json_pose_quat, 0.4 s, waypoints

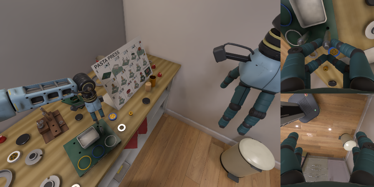R 302 -241 429, 0 0 -100, 88 -48 0, 112, tips 19 -66 131, 19 66 131, -19 66 131, -19 -66 131. L 494 191 115, -3 0 -100, 90 43 -2, 11, tips 19 13 130, 19 -14 131, -19 -6 128, -19 5 128. Base. Head -4 48. Camera 133 -5 667, 67 -4 -74, -6 -100 0
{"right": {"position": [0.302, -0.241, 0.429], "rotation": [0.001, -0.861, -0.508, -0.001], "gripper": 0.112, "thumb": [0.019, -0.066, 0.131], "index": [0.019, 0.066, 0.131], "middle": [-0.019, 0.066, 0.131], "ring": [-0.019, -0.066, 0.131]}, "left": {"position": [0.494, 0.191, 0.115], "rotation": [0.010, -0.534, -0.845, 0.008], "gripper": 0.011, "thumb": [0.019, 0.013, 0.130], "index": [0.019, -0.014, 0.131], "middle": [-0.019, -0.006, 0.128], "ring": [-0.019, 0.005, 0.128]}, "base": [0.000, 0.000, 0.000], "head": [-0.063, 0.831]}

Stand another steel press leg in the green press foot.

{"left": {"position": [0.491, 0.198, 0.100], "gripper": 0.000, "thumb": [0.019, -0.001, 0.124], "index": [0.019, 0.008, 0.120], "middle": [-0.019, 0.006, 0.121], "ring": [-0.019, -0.007, 0.122]}}
